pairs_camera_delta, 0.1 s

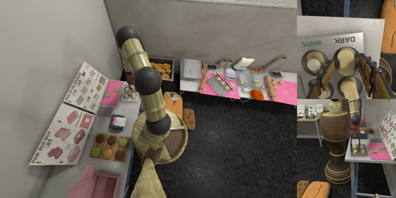R -158 -118 1147, 0 44 90, 100 5 -3, 56. Base. Camera 1032, 0 -44 -90

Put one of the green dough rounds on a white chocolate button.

position x=-1 y=-2 z=-4 rotation rx=+0.1 ry=+0.0 rz=+0.0 | base forward=+0 left=+0 turn_left=+0.0
